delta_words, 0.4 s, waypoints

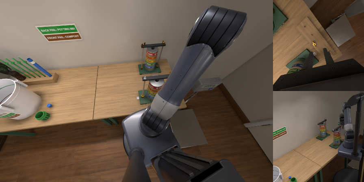R 340 587 452, -1 100 0, 97 1 -25, 35. Base. Head -23 61. Camera 1555, 0 87 49, 100 0 0

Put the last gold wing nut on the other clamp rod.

R left 30 down 119 near 1 ccw 7
